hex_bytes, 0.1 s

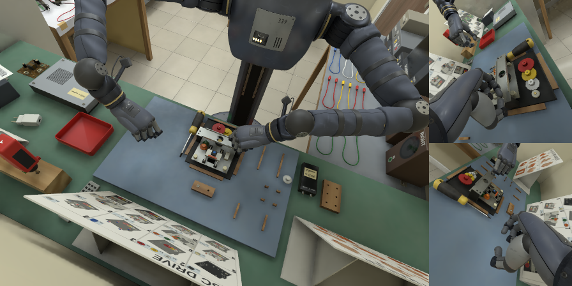R -151 599 402, 0 100 0, 91 0 -41, 17, tips 17 25 107, 17 70 108, 6 43 74, -10 40 66, -21 39 60. L 150 640 398, -11 99 1, 99 11 -13, 0, tips 17 -35 106, 19 -54 108, 7 -45 66, -10 -42 58, -21 -41 53. Camera 708, 9 84 54, 99 -10 0

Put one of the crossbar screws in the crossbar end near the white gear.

800800800800800800D29800800800800800800800800800800800800800800800800800800800800800FFF7FA81A8067FD7E180F800800800800800800800800800
